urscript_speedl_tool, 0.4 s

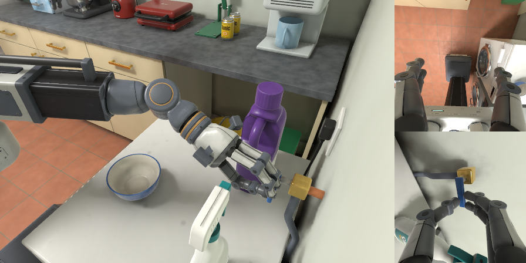R 110 361 262, 73 42 -53, 32 -91 -28, 7, tips 0 -9 144, 12 14 146, -12 16 147. L -462 230 961, 0 100 0, 86 0 -50, 126, tips 0 75 145, 12 -74 147, -12 -74 147. Camera 574, -2 65 76, 100 3 0

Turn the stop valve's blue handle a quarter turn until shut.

speedl(in_tool([0.001, -0.001, 0.003, 0.00, 0.00, 0.00]), a=5) # right
rq_move(67) # right
set_thumb([0.000, -0.145, 0.004]) # right
set_index([0.000, 0.140, 0.003]) # right
set_middle([0.000, 0.136, 0.004]) # right
speedl(in_tool([0.000, 0.001, 0.000, 0.00, 0.00, 0.00]), a=5) # left
rq_move(0) # left
set_thumb([0.000, 0.000, 0.000]) # left
set_index([0.000, 0.000, 0.000]) # left
set_middle([0.000, 0.000, 0.000]) # left
